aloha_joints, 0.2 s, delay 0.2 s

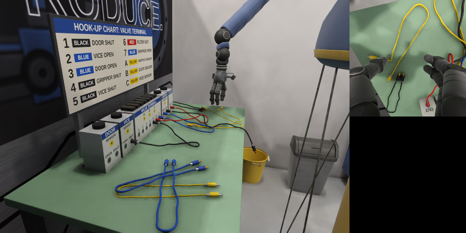R joints 29 98 -70 120 -48 -13 52, 367 -648 949, 3 2 -100, 56 83 4, 92, tips 0 -63 177, 15 50 178, -15 54 178. Torso joints 940. Base. Camera 673 595 1287, -3 -94 -33, -100 3 0
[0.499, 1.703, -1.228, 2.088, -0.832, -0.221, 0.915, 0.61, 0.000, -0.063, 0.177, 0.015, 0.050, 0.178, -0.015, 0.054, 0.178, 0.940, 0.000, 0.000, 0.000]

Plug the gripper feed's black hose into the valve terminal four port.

[0.475, 1.682, -1.202, 2.151, -0.870, -0.271, 0.486, 0.39, 0.000, -0.048, 0.177, 0.015, 0.030, 0.160, -0.015, 0.033, 0.160, 0.940, 0.000, 0.000, 0.000]
